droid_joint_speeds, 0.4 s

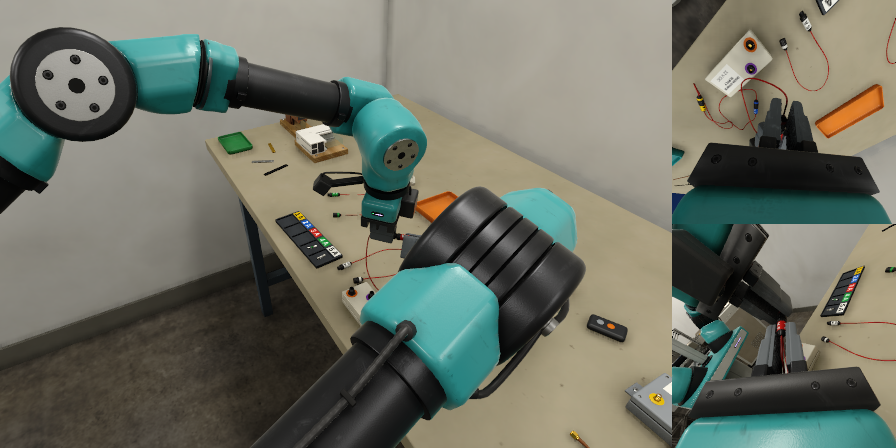R joints 10 62 59 62 99 84, 702 -176 133, -21 98 1, 87 20 -44, 9. L joints -26 61 61 149 -65 142, 696 -128 154, 16 11 -98, 96 21 18, 11. Camera 165 -393 600, 67 45 -59, 54 -84 -4

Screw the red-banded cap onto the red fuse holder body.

[-0.01, -0.06, 0.08, -0.02, -0.02, 1.99, 1.00, 0.00, 0.00, 0.00, 0.00, 0.00, 0.00, 1.00]
